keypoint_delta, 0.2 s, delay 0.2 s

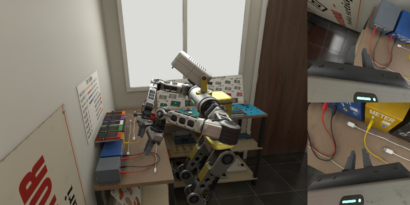R -130 653 1146, -33 90 -29, -66 0 75, 21. L -64 534 779, -42 90 -9, -22 0 97, 21. Base. Camera 740, -2 34 94, 100 6 0

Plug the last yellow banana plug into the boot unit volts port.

R522497517535503491519503473 B500500500
